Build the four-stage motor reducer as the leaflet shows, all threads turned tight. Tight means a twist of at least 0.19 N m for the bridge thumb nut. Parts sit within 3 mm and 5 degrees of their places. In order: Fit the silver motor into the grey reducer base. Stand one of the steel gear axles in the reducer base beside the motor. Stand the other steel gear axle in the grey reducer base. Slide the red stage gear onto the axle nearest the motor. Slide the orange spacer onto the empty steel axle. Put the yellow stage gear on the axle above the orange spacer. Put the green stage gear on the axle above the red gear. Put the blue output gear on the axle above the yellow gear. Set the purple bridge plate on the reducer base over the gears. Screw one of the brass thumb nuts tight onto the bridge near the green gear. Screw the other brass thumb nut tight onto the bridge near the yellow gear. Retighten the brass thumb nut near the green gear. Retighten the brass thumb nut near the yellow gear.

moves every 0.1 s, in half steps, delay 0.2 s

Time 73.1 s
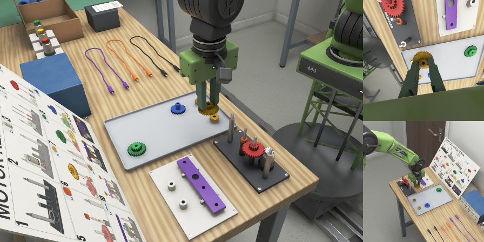C541 R513605378500600501414500449022e577461430

R557504451500496498500
R547520459
R526526477
R510518494
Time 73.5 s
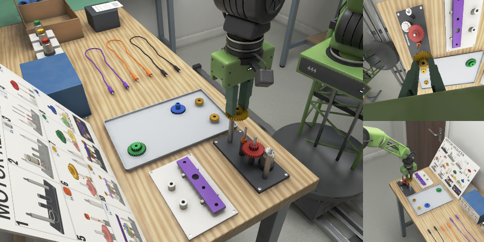C541 R525601368499600500415500448022e586458426

R500510500
hold
hold
R500500500
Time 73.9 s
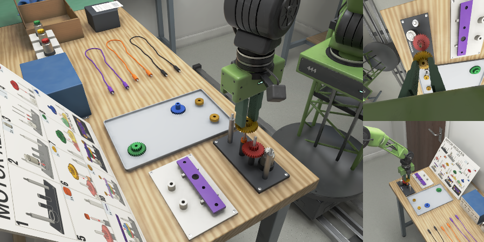C541 R530606364500600500415500447022e586460422

R500504500
R500506500
R500508500
R500508500500500502500
R500510500
